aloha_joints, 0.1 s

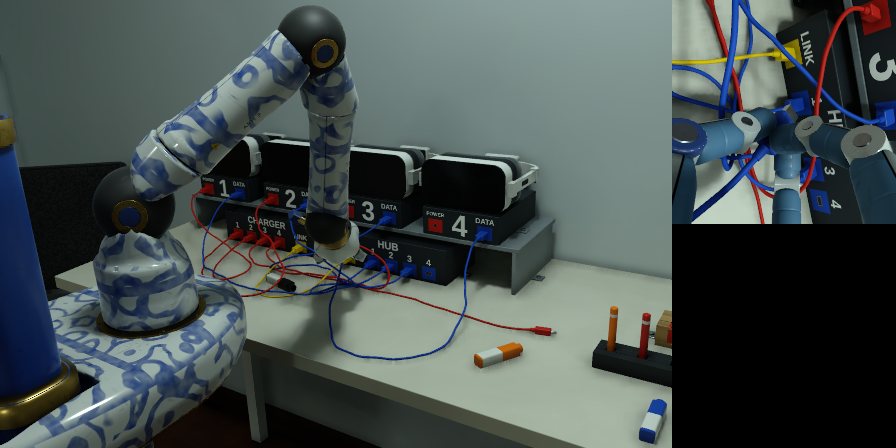R joints 46 47 25 133 -52 -42 48, 535 -8 100, 73 43 -52, 67 -61 43, 5, tips 0 -14 145, -1 -1 137, -12 10 146. Torso joints 572. Base. Camera -521 -792 612, 75 57 -33, 58 -81 -6
[0.799, 0.820, 0.442, 2.328, -0.903, -0.732, 0.846, 0.03, 0.000, -0.014, 0.145, -0.001, -0.001, 0.137, -0.012, 0.010, 0.146, 0.572, 0.000, 0.000, 0.000]

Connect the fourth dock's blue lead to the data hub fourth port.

[0.752, 0.818, 0.421, 2.340, -0.671, -0.798, 0.786, 0.00, 0.000, -0.002, 0.138, -0.002, -0.001, 0.136, 0.000, -0.006, 0.136, 0.572, 0.000, 0.000, 0.000]
